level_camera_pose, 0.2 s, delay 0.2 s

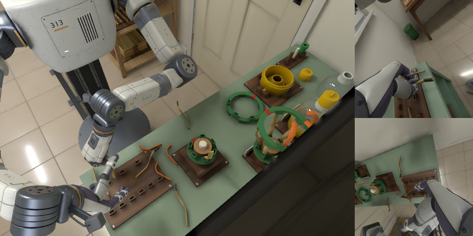R -147 601 206, 39 36 85, 6 91 -41, 96, tips 15 -12 123, 23 105 124, 7 106 125, -10 40 66, -21 39 59. L -238 741 313, 16 99 0, 68 -11 72, 0, tips 16 -41 123, 23 -53 125, 6 -52 125, -10 -42 56, -22 -42 51. Base. Camera 812, 0 85 53, 100 0 0
R463650301539536585506591459096t500500500i500500500m500500500r500500500l500500500 L441685328516599500568489572000t500500500i500500500m500500500r500500500l500500500 B500500500

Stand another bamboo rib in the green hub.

Rl501500499 L444671330512599503563490577000t508451462i493529482m498526481r500499499l501500501
